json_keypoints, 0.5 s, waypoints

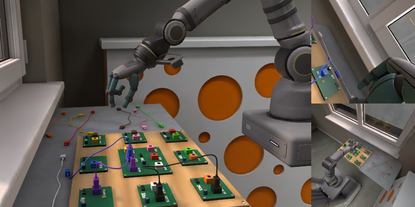R 574 85 952, 20 -5 -98, 93 32 17, 9, tips 12 24 104, 13 55 106, 5 37 62. Base. Camera 632 903 1133, -17 -96 -22, -98 18 -1
{"arm": {"points": [549.9, 91.2, 1069.8, 560.5, 80.5, 949.9, 587.2, 89.7, 954.9], "thumb": [12.2, 24.4, 104.2], "index": [12.8, 54.9, 105.7], "middle": [5.2, 36.6, 62.2]}, "base": [0.0, 0.0, 0.000]}

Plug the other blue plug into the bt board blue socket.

{"arm": {"points": [580.3, 122.6, 1069.3, 602.1, 143.8, 952.3, 628.5, 135.1, 959.2], "thumb": [12.1, 24.5, 104.2], "index": [12.6, 54.8, 105.7], "middle": [5.1, 36.6, 61.5]}, "base": [-0.1, -0.1, 0.000]}
